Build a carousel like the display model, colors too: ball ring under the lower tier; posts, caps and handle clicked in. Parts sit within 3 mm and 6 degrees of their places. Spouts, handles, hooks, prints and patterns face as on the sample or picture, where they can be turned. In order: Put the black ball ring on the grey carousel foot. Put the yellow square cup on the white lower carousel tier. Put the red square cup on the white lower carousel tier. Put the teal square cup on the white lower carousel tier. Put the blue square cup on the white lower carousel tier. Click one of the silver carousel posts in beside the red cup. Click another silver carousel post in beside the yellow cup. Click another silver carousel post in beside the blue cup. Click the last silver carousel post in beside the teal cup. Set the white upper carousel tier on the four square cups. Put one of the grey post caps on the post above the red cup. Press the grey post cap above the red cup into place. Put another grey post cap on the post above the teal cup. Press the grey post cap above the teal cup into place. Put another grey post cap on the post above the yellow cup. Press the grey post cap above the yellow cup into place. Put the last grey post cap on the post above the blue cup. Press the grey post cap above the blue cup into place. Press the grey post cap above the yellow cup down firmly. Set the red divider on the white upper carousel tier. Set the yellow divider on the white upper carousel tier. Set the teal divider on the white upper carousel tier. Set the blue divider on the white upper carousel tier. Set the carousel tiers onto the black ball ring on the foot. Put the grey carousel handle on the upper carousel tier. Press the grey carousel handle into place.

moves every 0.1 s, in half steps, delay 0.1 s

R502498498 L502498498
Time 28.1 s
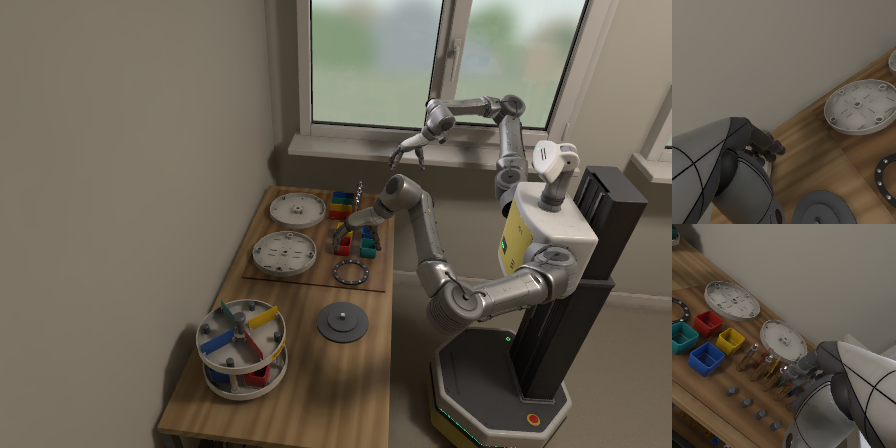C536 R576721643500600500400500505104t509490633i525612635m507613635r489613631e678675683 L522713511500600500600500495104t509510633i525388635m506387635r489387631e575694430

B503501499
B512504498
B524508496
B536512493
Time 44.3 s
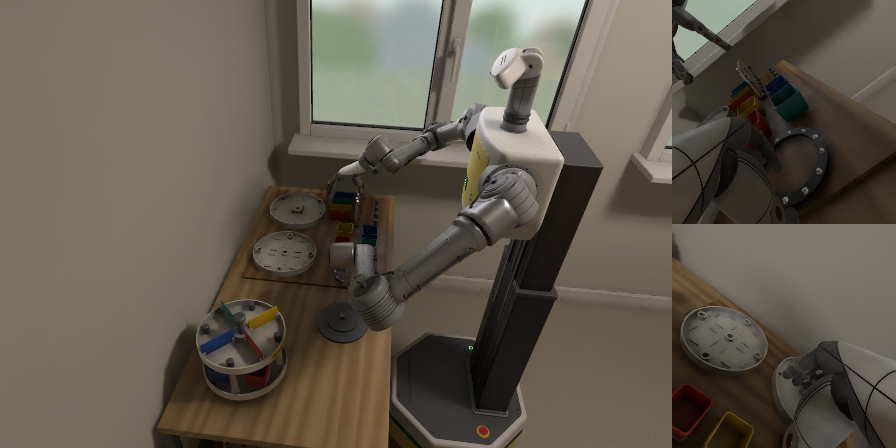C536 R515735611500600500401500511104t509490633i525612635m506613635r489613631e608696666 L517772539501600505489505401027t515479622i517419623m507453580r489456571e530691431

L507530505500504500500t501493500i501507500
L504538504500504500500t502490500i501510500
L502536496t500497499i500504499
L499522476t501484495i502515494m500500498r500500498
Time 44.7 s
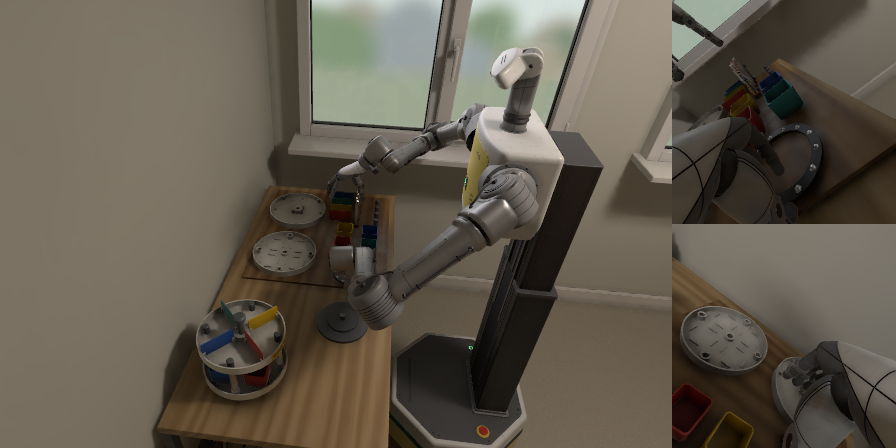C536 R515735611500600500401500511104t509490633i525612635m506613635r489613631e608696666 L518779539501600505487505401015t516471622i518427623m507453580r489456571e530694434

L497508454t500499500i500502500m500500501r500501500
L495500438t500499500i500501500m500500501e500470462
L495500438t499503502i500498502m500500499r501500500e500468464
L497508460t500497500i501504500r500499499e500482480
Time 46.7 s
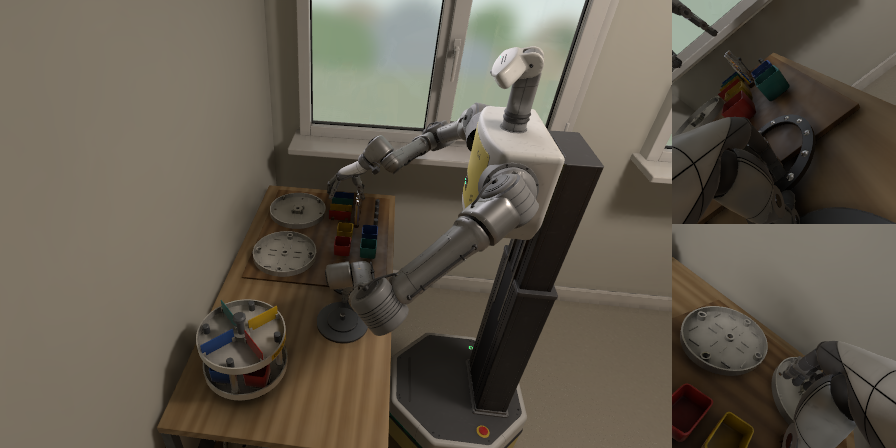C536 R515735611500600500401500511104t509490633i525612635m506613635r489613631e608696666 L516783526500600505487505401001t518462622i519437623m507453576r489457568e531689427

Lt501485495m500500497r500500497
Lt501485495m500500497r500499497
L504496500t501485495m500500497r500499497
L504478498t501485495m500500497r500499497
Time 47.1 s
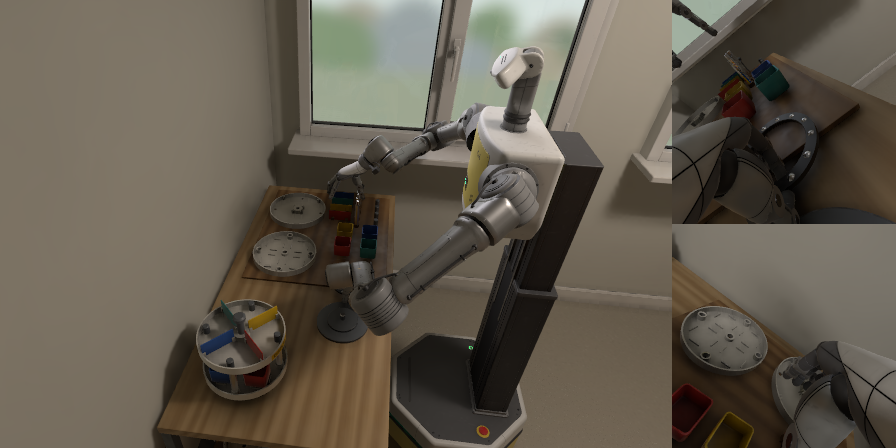C536 R515735611500600500401500511104t509490633i525612635m506613635r489613631e608696666 L516783526500600505487505401001t518462622i520437623m507453572r489456564e531689426

L503454492504500500500t501486495m500500497r500499497
L500434480t500490496i501509496m500499498
L500426468t500490496m500499498r500499499
L500442464t499502503i498497504m500500511r500502510
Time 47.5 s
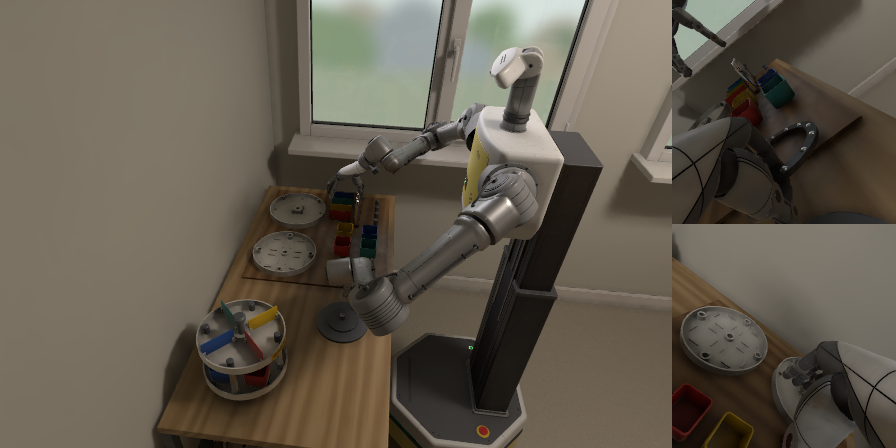C536 R515735611500600500401500511104t509490633i525612635m506613635r489613631e608696666 L516772523500600506487506401000t519455620i521444620m507453569r489455561e531681419

L499472478t500500502i499500503
Lt500499501
Lt500496498i501504498m500499502
L501496494t501491496i502509495m500500497r500499498
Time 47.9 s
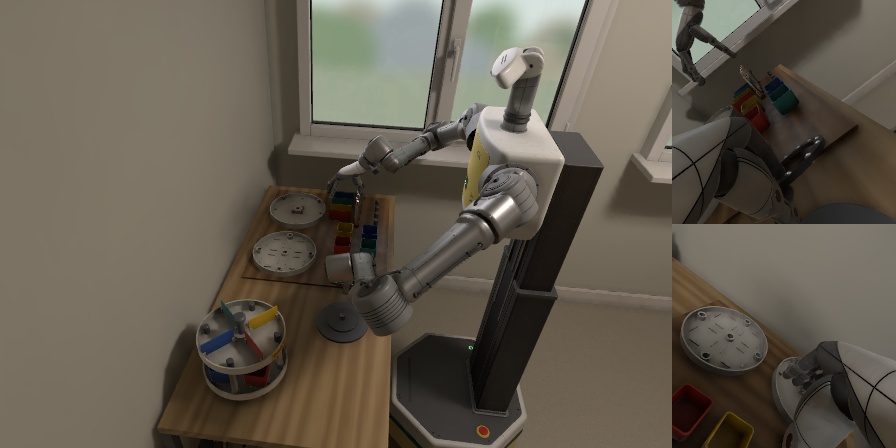C536 R515735611500600500401500511104t509490633i525612635m506613635r489613631e608696666 L515767519501600506487506401000t519456622i519443624m507453580r489457571e531678417

L499488474t502486493i503513491r500500497
L496480450t501487495i502512493m500500497r500500497
L494476432498500500500t501487495m500500497r500500497
L491478423t501487495m500500497r500500497
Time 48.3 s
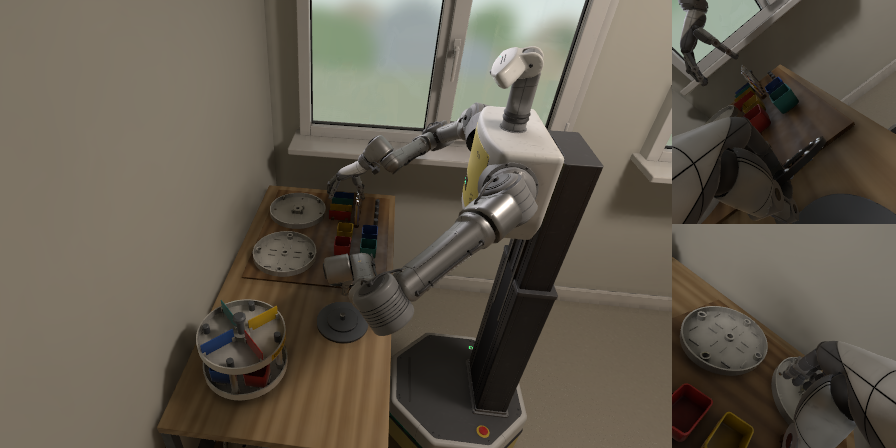C536 R515735611500600500401500511104t509490633i525612635m506613635r489613631e608696666 L514764512500600506487506401000t519453621i520445622m507453576r489457568e532671411

L489486419t501487494i502513492m500500497r500500497
L493504418t501487494m500500497r500499497
L494528428t501487494i502514492m500500497r500499497
L495550438t501488494i502513492m500500497r500499497
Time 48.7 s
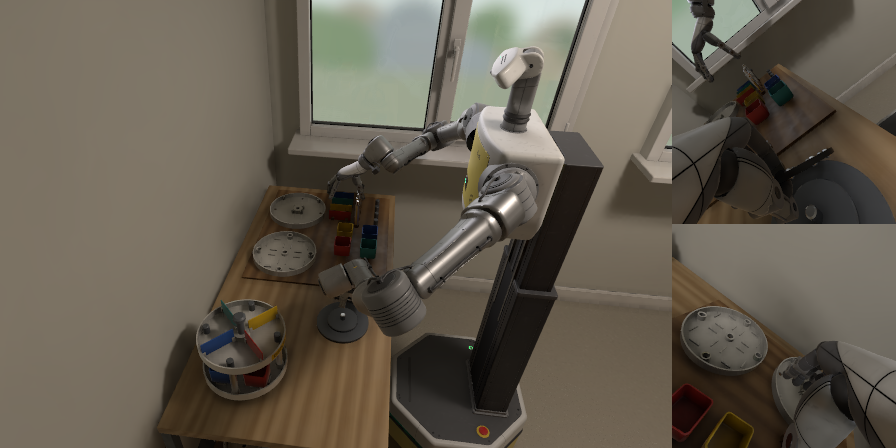C536 R515735611500600500401500511104t509490633i525612635m506613635r489613631e608696666 L512764495500600506487506401000t519452621i520445623m507453572r489456564e536663403

L494562446t501488495i502512493m500500497r500499498
L497562454t501489495i502511494m500499498
L498548464t501489495r500499500
L499530476t501491496i501510495m500499501
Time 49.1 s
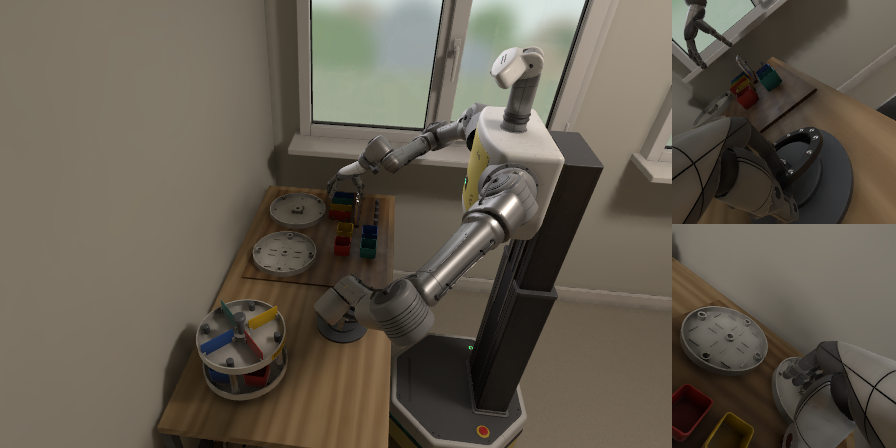C536 R515735611500600500401500511104t509490633i525612635m506613635r489613631e608696666 L510776485501600506487506401000t519453622i520445624m507452569r489455561e540670402

L501512490t501490496i502510494r500500501
L502502498t501489495i502511493
Lt502484493i503516490r500499500
Lt502484493m500500499r500499499
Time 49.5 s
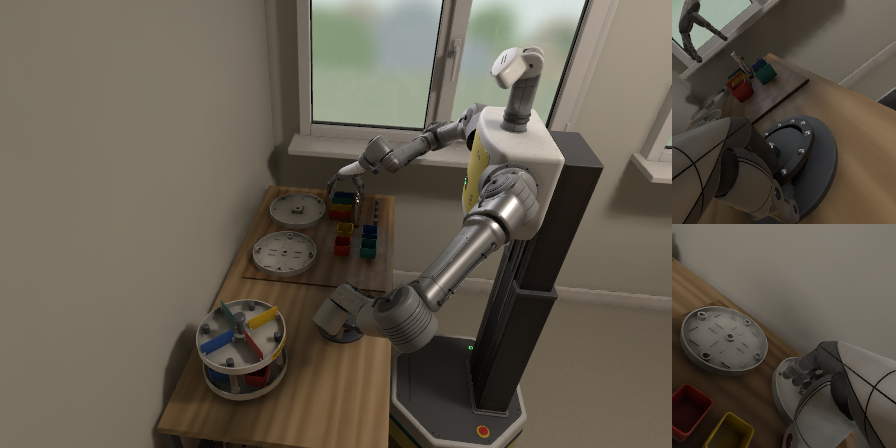C536 R515735611500600500401500511104t509490633i525612635m506613635r489613631e608696666 L510779482501600506487506401000t519454622i519444624m507452570r489454562e540671402

Lt502484493r500499498
Lt502484493m500500498
Lt502484493
L502500502t503488495i503512493m500499498r500499498
Lt501495497i501506496m500499497r500499498
Lt500499499i501501499m500499499r500500499
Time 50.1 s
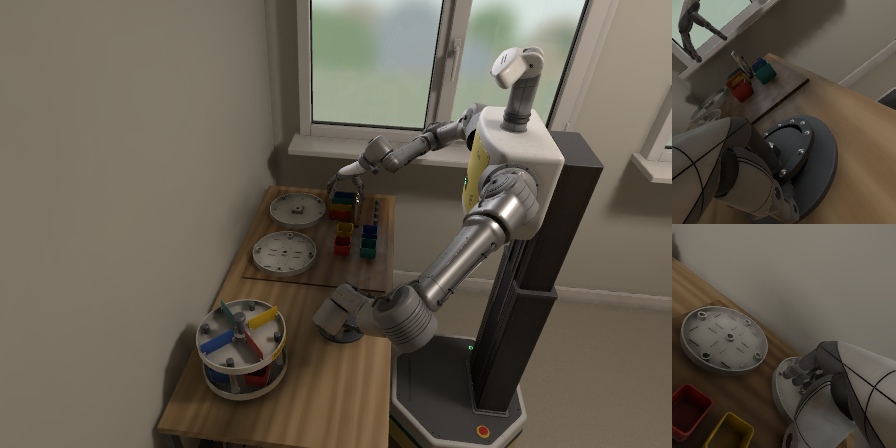C536 R515735611500600500401500511104t509490633i525612635m506613635r489613631e608696666 L510779482501600505487505401000t519454622i519444624m507451567r489453559e540671402

Li501501498m500501503r500502503
L502498502i501501499m500502505r500502504
L502498502t500501499i500498499m500501505r500502505
Lt499508500i499491500m499500506r500501506
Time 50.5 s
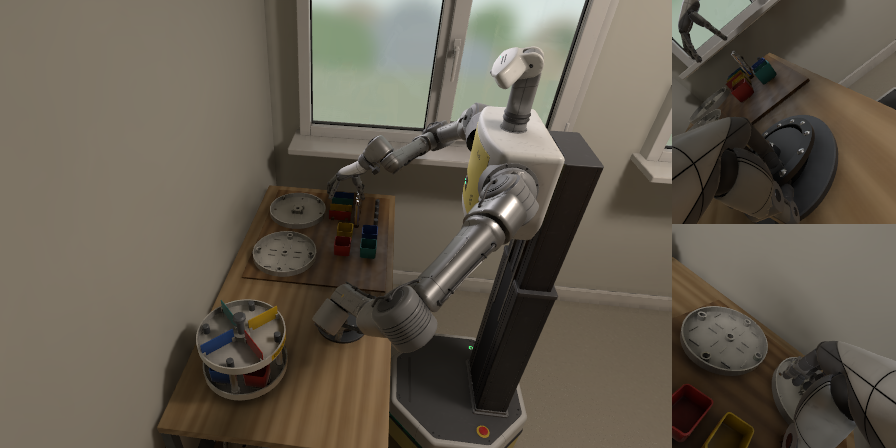C536 R515735611500600500401500511104t509490633i525612635m506613635r489613631e608696666 L510779482501600505487506401000t519456622i520444623m507452570r489455562e540671402

Lt497515500i498484501m499500507r500502507
Li498485501m499500507r500501506
Li498487501m500499503r500501504
Li498491501m500500502
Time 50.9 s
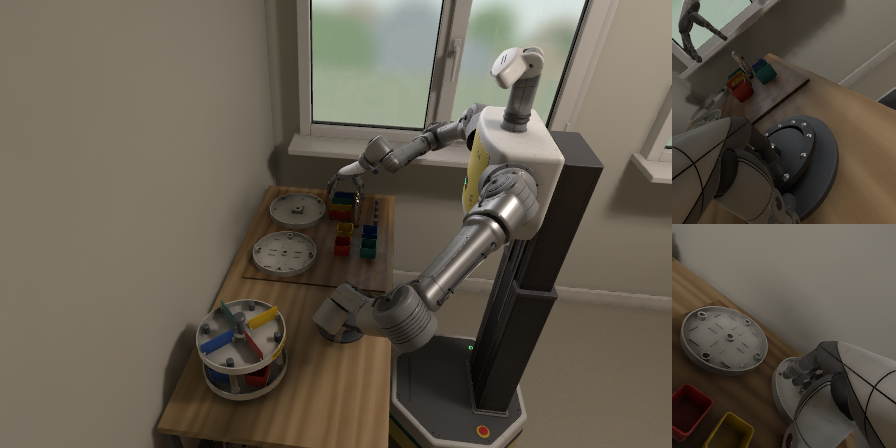C536 R515735611500600500401500511104t509490633i525612635m506613635r489613631e608696666 L510779483501600506487506401012t516470622i519431623m506452578r489457570e540671402

Lm500500502r500500501
L502498500t500499500i498497502m500501502
Li499499502
L502498500i499501502e493494505
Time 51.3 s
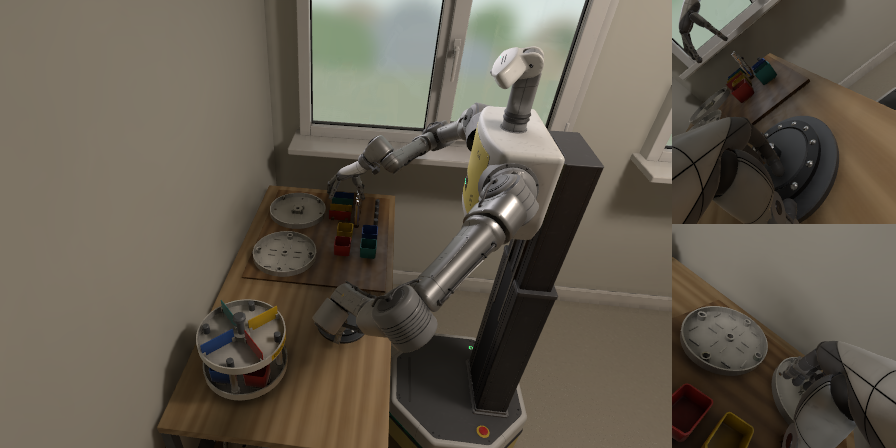C536 R515735611500600500401500511104t509490633i525612635m506613635r489613631e608696666 L510779483501600506487506401016t516471622i517425623m506453580r489457571e540671402

L502498500e493494505
Li499502501e498500502
hold
Li500502500
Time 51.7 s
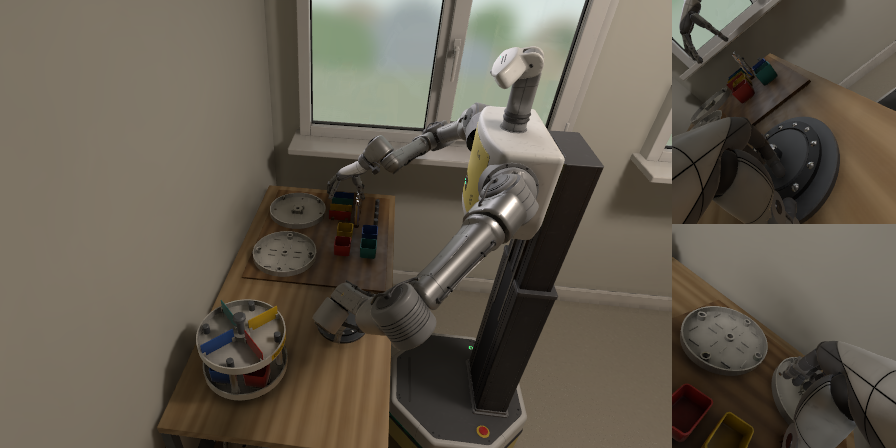C536 R515735611500600500401500511104t509490633i525612635m506613635r489613631e608696666 L510778483501600506487506401014t516470622i517426625m507453580r489457571e540670402

Li500503499
hold
Li500503499
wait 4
Ri498500500m499490500r500496501 Lt500499500
Ri495500500m498463491r499475499
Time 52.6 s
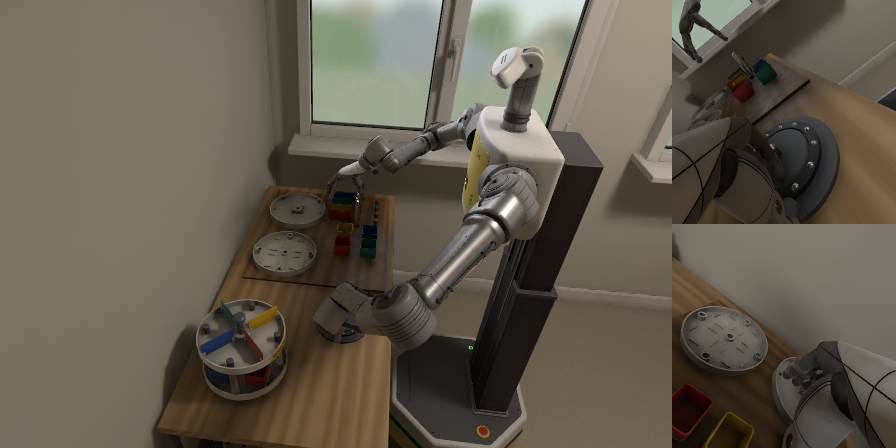C536 R515735611500600500401500511104t509490633i524612635m506611635r489613631e608696666 L510779483501600505487506401013t516470622i518429624m507453580r489457571e540670402

Ri493500500m499441467r499439478
Ri494500499m501449450r500437450
Rr502461444
Rr502490462
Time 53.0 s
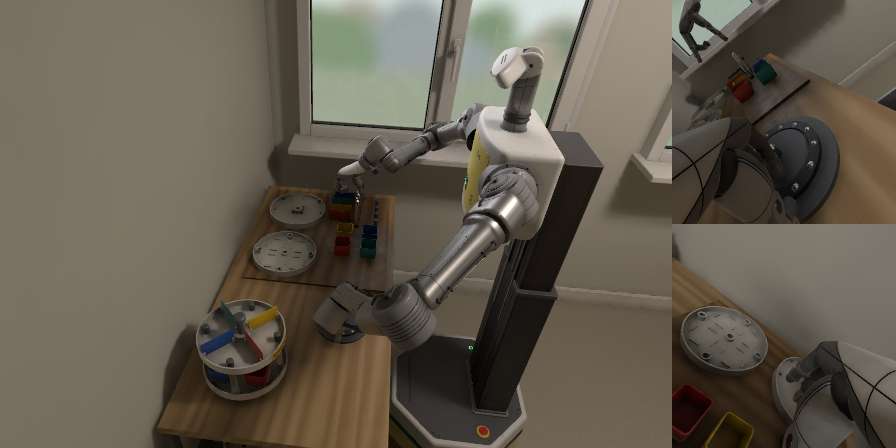C536 R515735611500600500401500511073t509490633i517609635m506549589r488544586e608696666 L510779483501600505487505401012t516469622i518429624m507453580r489457571e540670402

Rm501498492r501500486
Rm500499495r500500496
Rt500504501i499500500 L502496500
Rt501508501i499497500 L502490500
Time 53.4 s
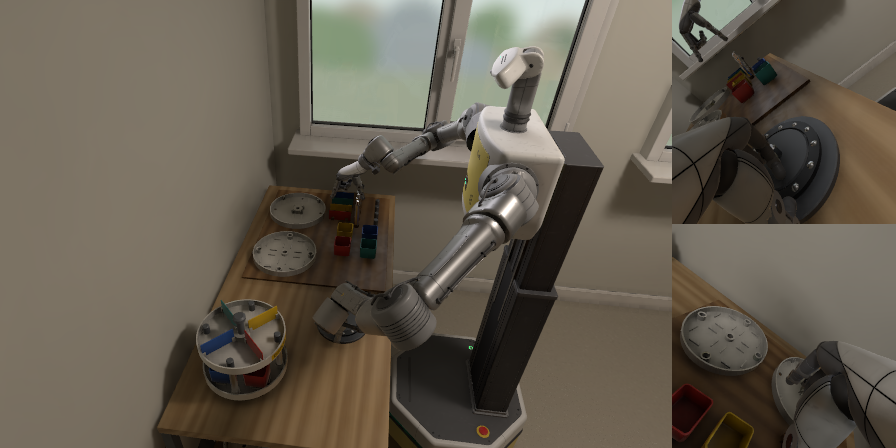C536 R515735611500600500401500511070t509491633i517607636m506547581r489543572e608696666 L510779483501600505487505401012t516469622i518429624m507453580r489457571e540670402

Rt502510501i500494500 L502482500i500499500
Ri500494500 L502472500
Rt500517501i500484502m500500498r500500498 L501466494500496500500i500499500
Rt500499499i500501499m501500500r501500500 L502462480500488500500
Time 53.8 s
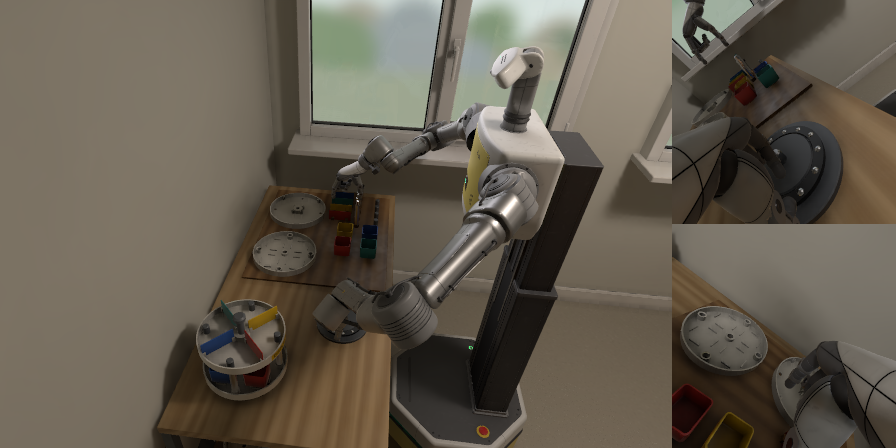C536 R515735611500600500401500511054t511503635i516598636m506547580r489543571e608696666 L510773482501600505488505401012t516469622i518428624m507453580r489457571e540666400

Rt500499499i500501499 L504462463502480502500
Rt499496499i500505498m500500501r500500501 L504464449504472504500e534456460
Rt501517500i501486501m500500499r499500499 L503470443504466504500e540458459
Rt500501500i500500499m499500500r499500500 L503472441504464502500
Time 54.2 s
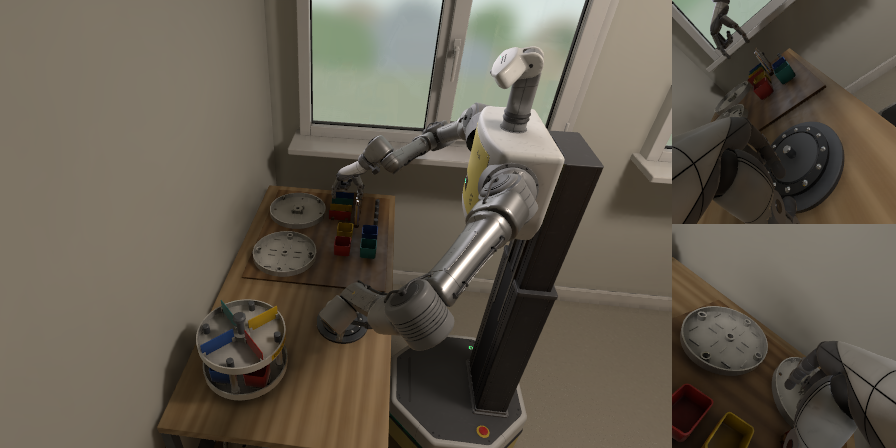C536 R515735611500600500401500511050t511506634i516596636m507547580r489543571e608696666 L510766472498600507507507401012t516469622i518428624m507453580r489457571e547657392

Ri500502500 L505474441504464502500
Rm500500501 L505474441504466504500
L505476441504466504500
L505476441504464504500
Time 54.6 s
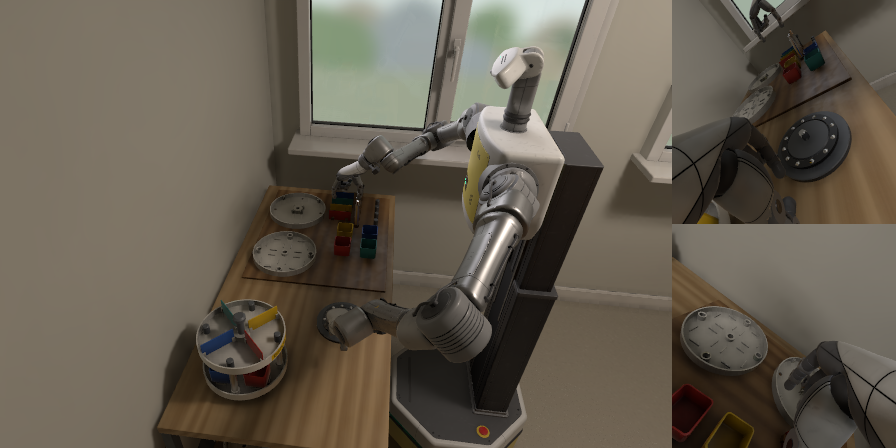C536 R515735611500600500401500511052t511504634i516598636m506547580r489543571e608696666 L510761461495599509529510405012t516469622i518428624m507453580r489457571e558655384

L503476439504464504500
L503474439504466504500
L503474441504466504500
L503476441504464504500
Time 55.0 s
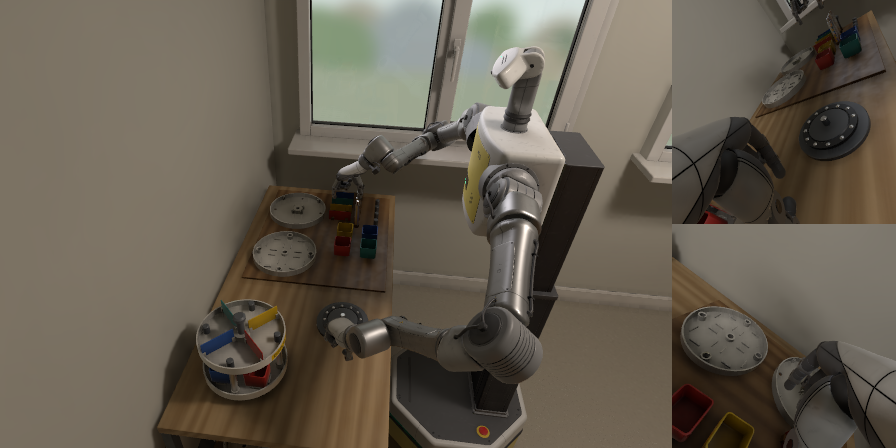C536 R515735611500600500401500511053t511504634i516598636m507547580r489543571e608696666 L510755447491599510555514418012t516469622i518428624m507453580r489457571e582658375

R502504500 L503476439504464504500
R502522498 L503476437502464504500
R501544494 L501476439502464504500
R499568490 L501476439502464504500
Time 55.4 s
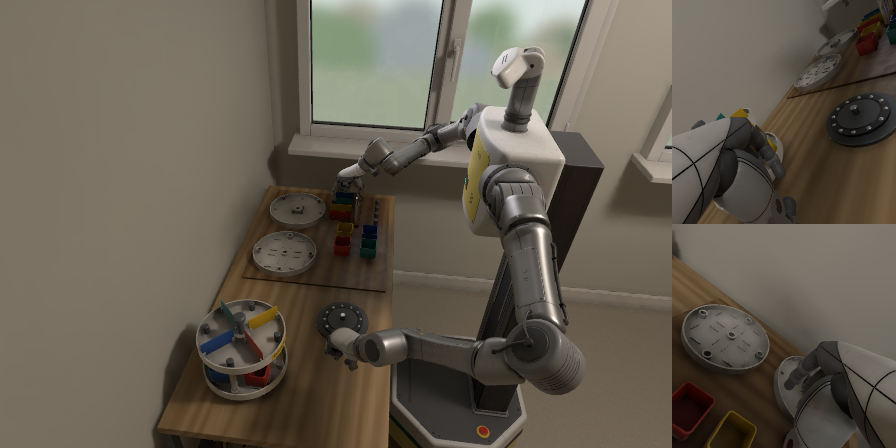C536 R515740610500600500401500511053t511504634i516598636m507547580r489543571e609698664 L510750434486599510574517435012t516469622i518428624m507453580r489457571e600661372

R499584488 L503478437502464504500
R499590488 L503484439502464504500
R501582490 L503492443502466504500
R501562494 L503498455502474502500
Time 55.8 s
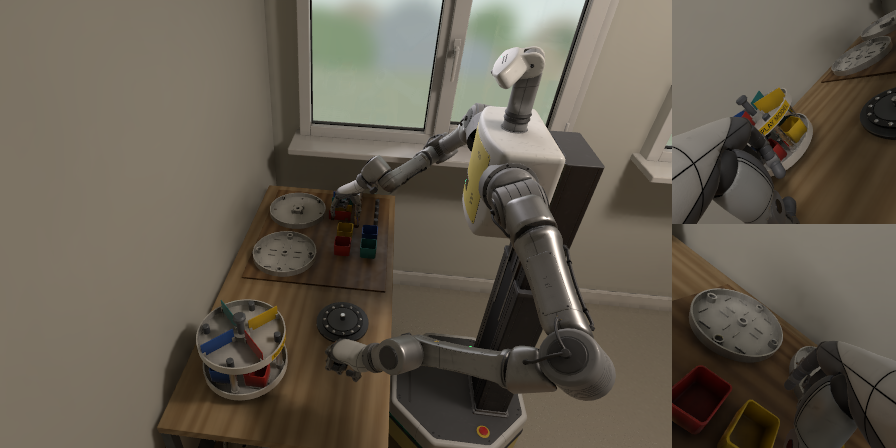C536 R514758607500600500401500511053t511504634i516598636m507547580r489543571e612708657 L510746422482598509588520456012t516469622i518428624m507453580r489457571e615667373

R502538498e501512490 L503500471500484502500
R500516500e498502498 L501500488498492502500
hold
hold
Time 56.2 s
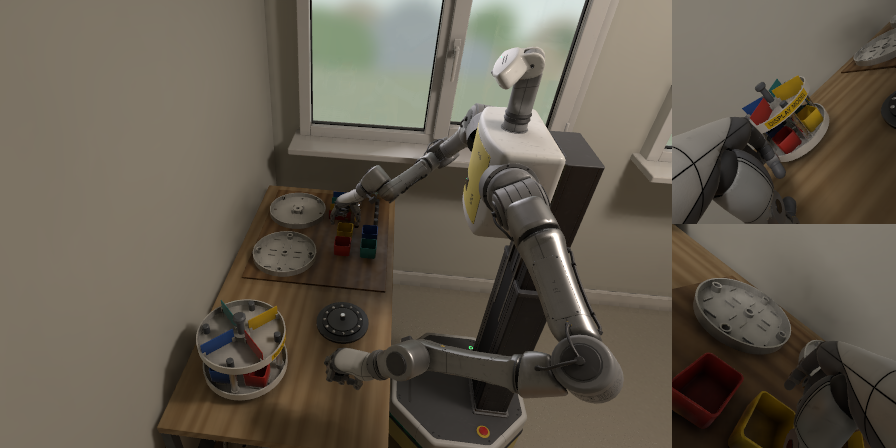C536 R514763607500600500401500511053t511504634i516598636m507547580r489543571e612710656 L510746418481598508590521463012t516469622i518428624m507453580r489457571e618671374

hold
R502498500
hold
R502498502
R502498504
hold
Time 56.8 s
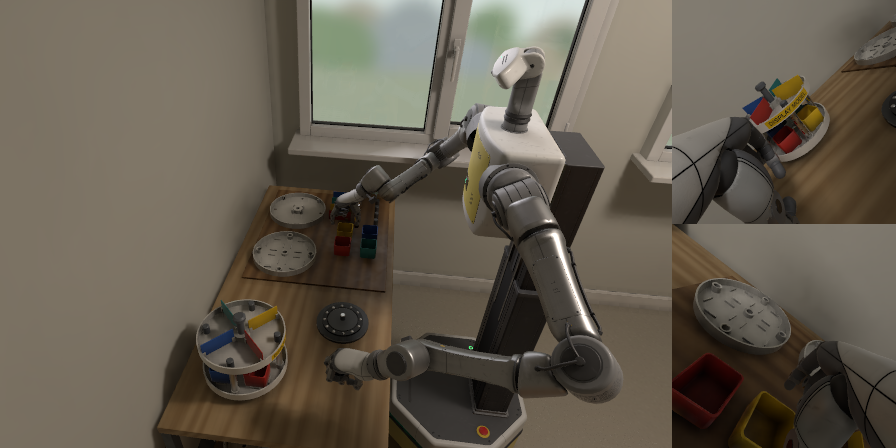C536 R514763607500600500401500511053t511504634i516598636m507547580r489543571e612710656 L510747418480598508590521463012t516469622i518428624m507453580r489457571e619671374

R502500502
hold
R502502500t500502500i500499500
R500510500t501505500i500497500
R500520500500500498500
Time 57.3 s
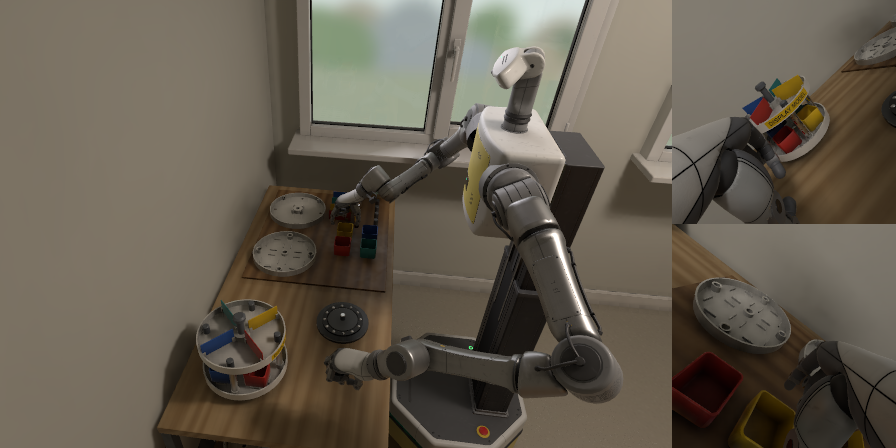C536 R514764607500600500401500511051t511505634i516597636m507547580r489543571e612710656 L510747418480598508590521463012t516469622i518428624m507453580r489457571e619671374

R502530502t501505500i500497500
R502532502t501505500i500497500
R502526502i500497500
R502514500t501504500i500496500
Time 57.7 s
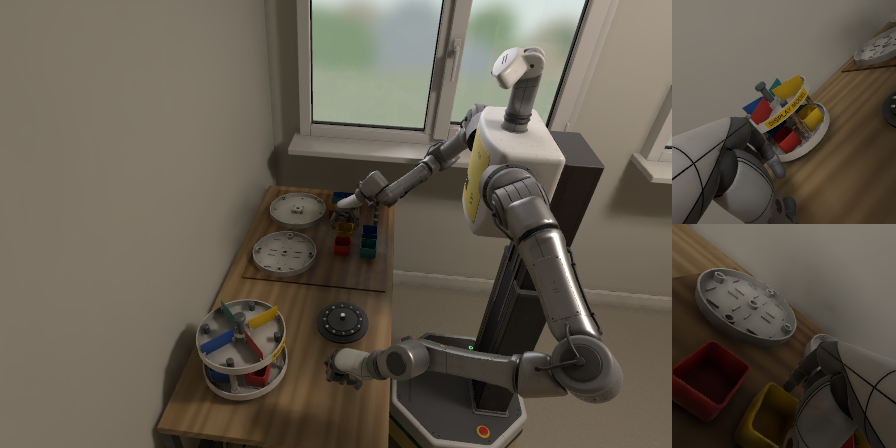C536 R514771607501600500401501511043t512511634i516593636m507547580r489543571e613712653 L510747418480598508590521463012t516469622i518428624m507453580r489457571e619671374

Rt500499500
Ri500496500
R502500502i500496500
Ri500496500
Rt500499500i500496500
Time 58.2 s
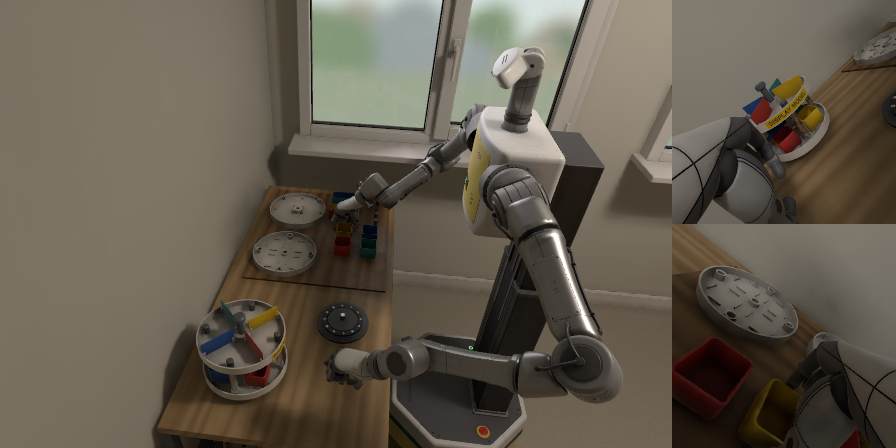C536 R514771607501600500401501511041t512510634i516588636m507547580r489543571e613713653 L510747418480598508590521463012t516469622i518428624m507453580r489457571e619671374

Ri500495500
R502494502t500499500i500495500
R502480502t500503500i500497499m500500499
R500460500t501511500i501493499m500500497r500500497
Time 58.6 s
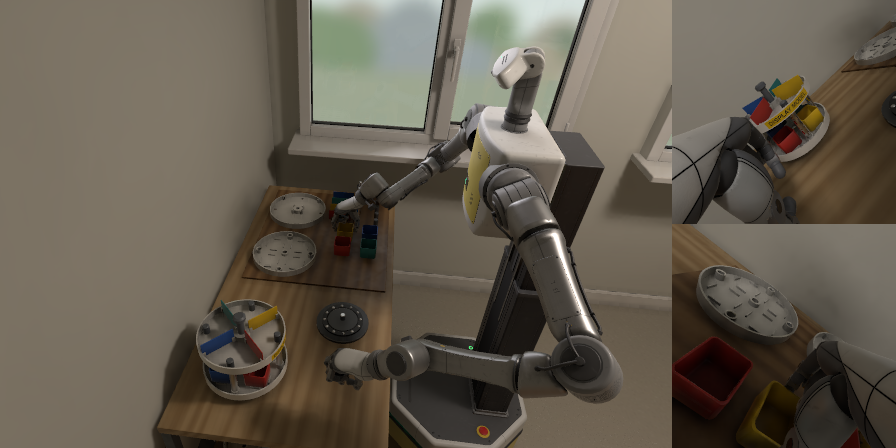C536 R514771607501600500401501511041t512508634i516584636m507547580r489543571e613712654 L510747418480598508590521463012t516469622i518428624m507453580r489457571e619671374

R500436500t501517499i501488498m500500496
R493428495t501515499r500500497
R468440482t501515499i501486498m500500497r500500497
R442464467t500515499m500500497r500500497e423502483
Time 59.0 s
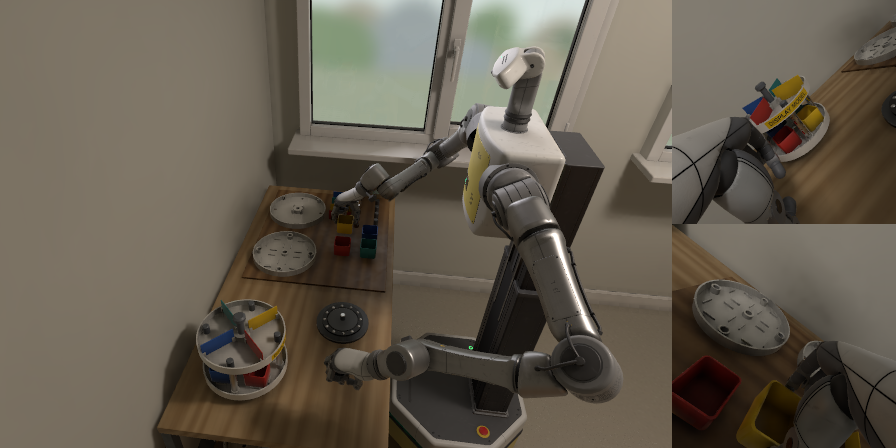C536 R513758606500600500401500511038t512512634i516584635m507547576r489543568e608709656 L511746418480598508590521463012t516469622i518428624m507453580r489457571e619671374

R420484453t500515499m500500497r500500497e407510464
R411494448t500515499m500500497r500501497
R409500446t500515499m500500497r500501497
R409502446t500515499m500500497r500501497
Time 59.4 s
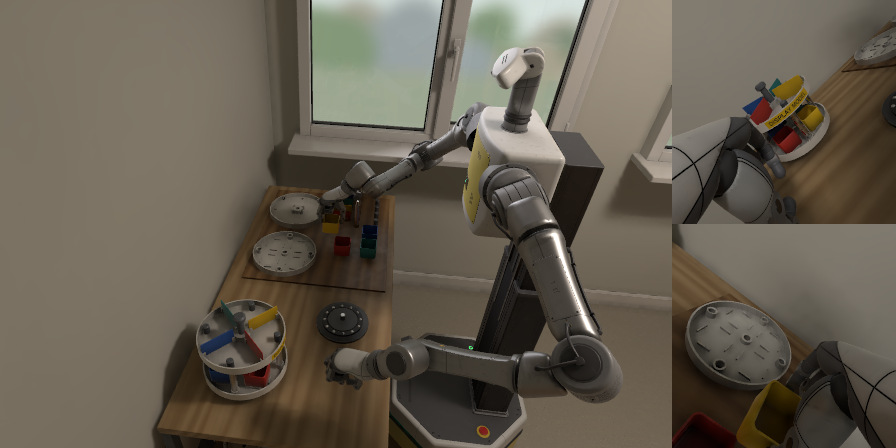C536 R495755596501600500401501511038t512511634i516584635m507547573r489544564e588712646 L510747418481598507590521463012t516469622i518428624m507453580r489457571e619671374

R411506446t500515499m500500497r500501497
R411508446t500515499m500501497
R409510446t500515499r500501499
R409512448t500515498r500501499e421488431
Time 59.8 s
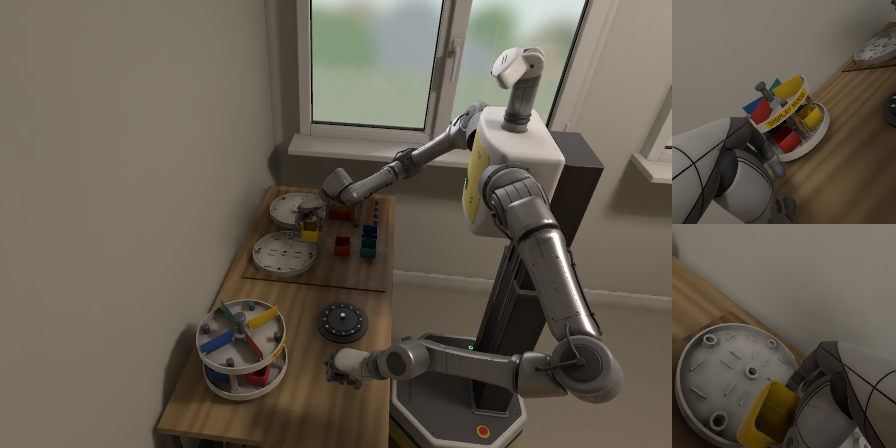C536 R475757584502600500401502511038t512512634i516584635m507548569r489545561e570712632 L510747418480598508590521463012t516469622i518428624m507453580r489457571e619671374

R409512448t500515498m500501499
R411510448t500515499
R411510446t500514499i501485498
R418514451t500514499
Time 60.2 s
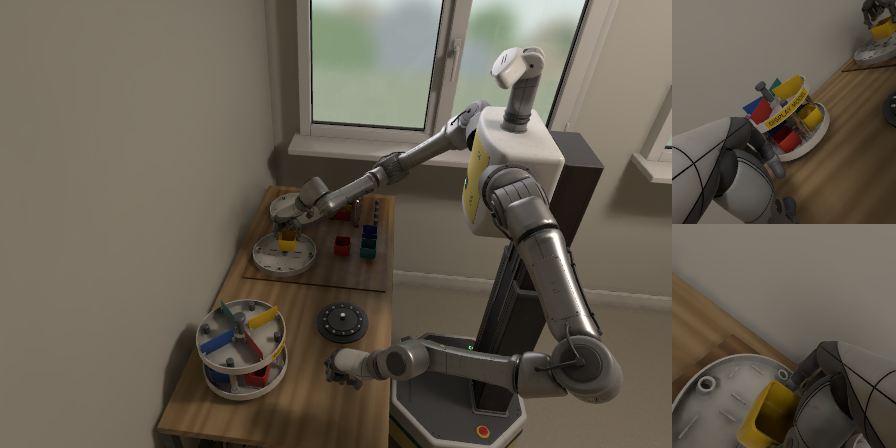C536 R456760573502600500401502511039t512512634i517584635m507549568r489546560e554708615 L510747418481598507590521463012t516469622i518428624m507453580r489457571e619671374

R440522465500500504500t500515499
R466526482t500515499
R487524495t500515499
R498518502t500515499
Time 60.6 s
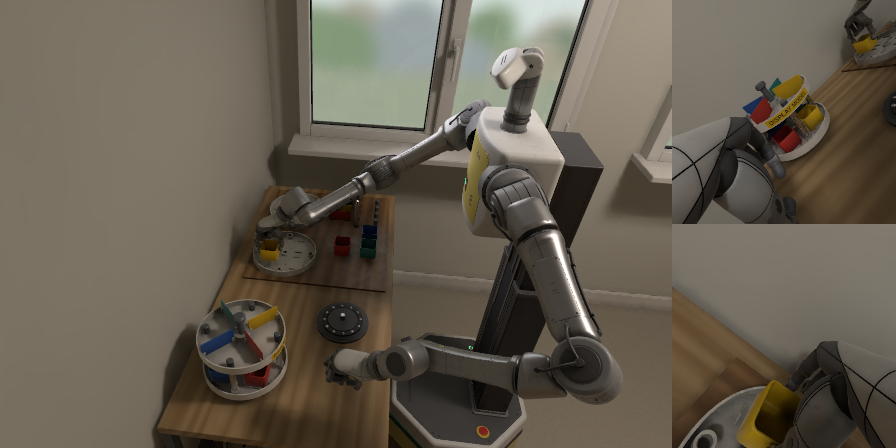C536 R444765566501600500401501511039t512511634i516584635m507549568r489546560e548705604 L510747418481598508590521463012t516469622i518428624m507453580r489457571e619671374

Rt500515499
Rt500515499
Rt500515499
Rt500515498
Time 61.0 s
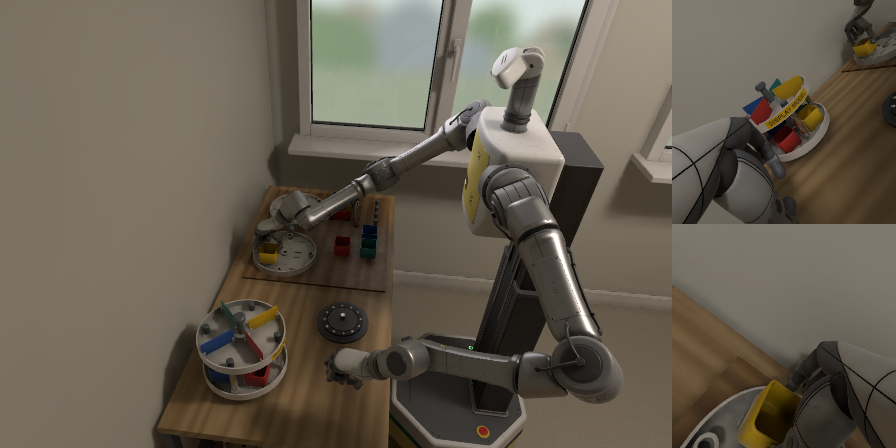C536 R443767566500600500401500511039t512512634i516584635m507549568r489546560e548706603 L510747418480598508590521463012t516469622i518428624m507453580r489457571e619671374

Rt500515498
Rt500515499
R502498504t500515499
Rt500515499
Rt500515499
Rt500515499
Rt500515499
Rt500515499
R502500502498500498500t500515499
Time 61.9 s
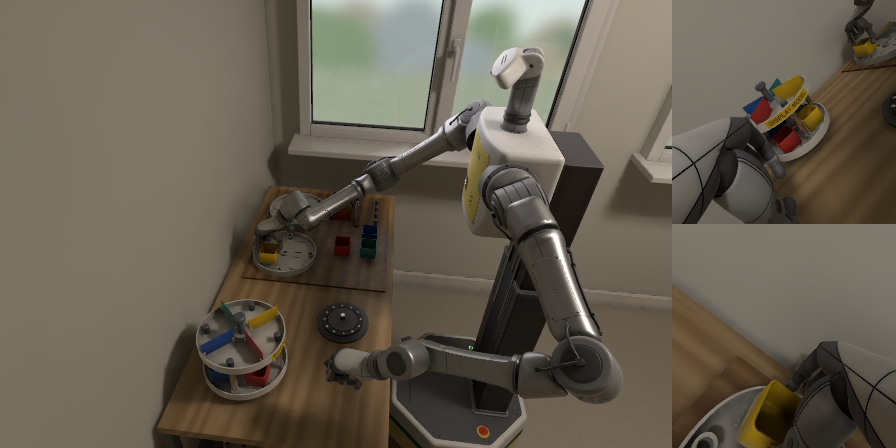C536 R443767566500600500401500511039t512511634i516584635m507549568r489546560e548706604 L510747418480598508590521463012t516469622i518428624m507453580r489457571e619671374

R500504504496502498500t500515499
R500508504496502498500t500515499
R502510504t499515498
R502510502t499515498
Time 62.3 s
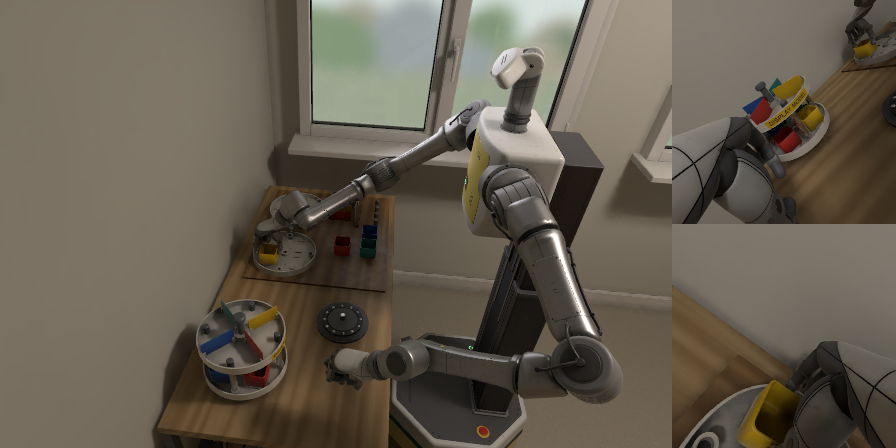C536 R443769567502600498401502512039t512511634i516584635m507549568r489546560e548706603 L510747418480598508590521463012t516469622i518428624m507453580r489457571e619671374

R502508502t499515498
Rt499515499
Rt499515499
Rt499515499
R502498502t499515499
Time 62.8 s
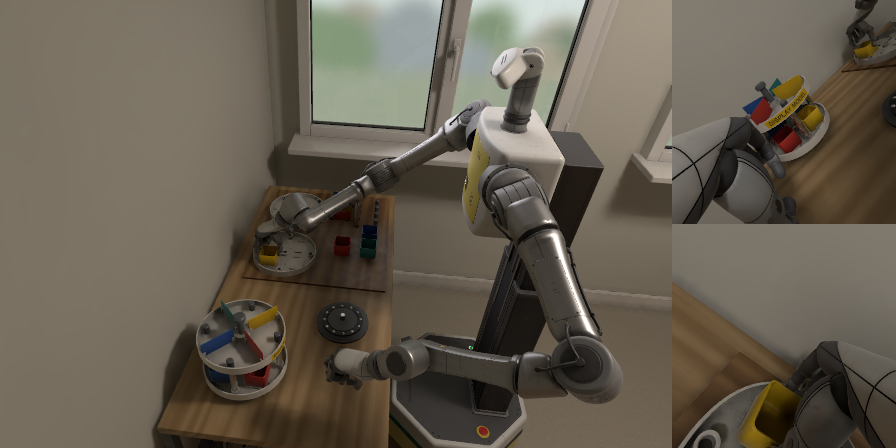C536 R443770567502600498401502512039t512511634i516584635m507549568r489546560e548706602 L510747418480598508590521463012t516469622i518428624m507453580r489457571e619671374

Rt499513499i501487498
Rt500506500i501494500
R502496502t500499500i500501500
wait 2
Rt500499500i500501500
Rt500498500i500502500
